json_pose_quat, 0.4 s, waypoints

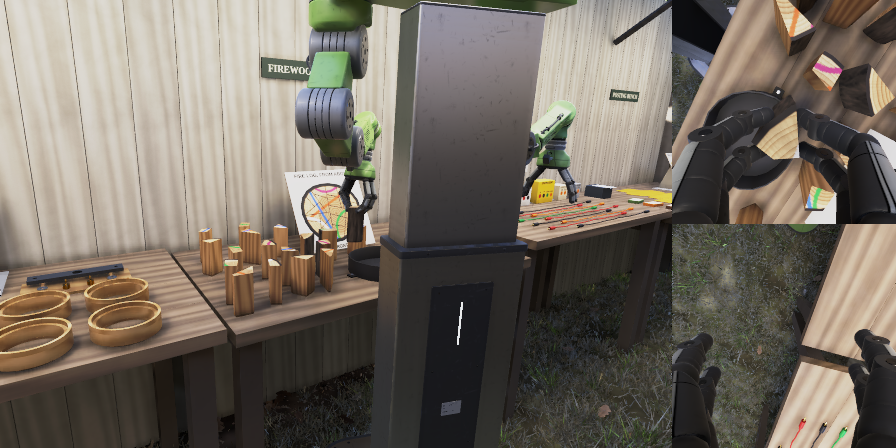R 276 -569 252, 0 0 -100, 81 58 0, 126, tips 18 -74 147, 18 74 147, -18 74 147, -18 -74 147. L 357 62 211, -15 15 -98, 69 72 1, 17, tips 18 16 146, 18 -17 146, -18 -21 146, -18 20 146. Base. Camera -864 443 484, 94 -25 -25, -25 -97 2
{"right": {"position": [0.276, -0.569, 0.252], "rotation": [0.003, -0.457, -0.890, 0.000], "gripper": 0.126, "thumb": [0.018, -0.074, 0.147], "index": [0.018, 0.074, 0.147], "middle": [-0.018, 0.074, 0.147], "ring": [-0.018, -0.074, 0.147]}, "left": {"position": [0.357, 0.062, 0.211], "rotation": [0.095, -0.369, -0.924, -0.041], "gripper": 0.017, "thumb": [0.018, 0.016, 0.146], "index": [0.018, -0.017, 0.146], "middle": [-0.018, -0.021, 0.146], "ring": [-0.018, 0.020, 0.146]}, "base": [0.000, 0.000, 0.000]}

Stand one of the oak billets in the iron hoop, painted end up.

{"right": {"position": [0.275, -0.569, 0.252]}, "left": {"position": [0.319, 0.028, 0.207], "rotation": [0.084, -0.566, -0.818, -0.064], "gripper": 0.002, "thumb": [0.018, 0.003, 0.141], "index": [0.018, 0.001, 0.138], "middle": [-0.018, -0.002, 0.139], "ring": [-0.018, 0.002, 0.139]}}
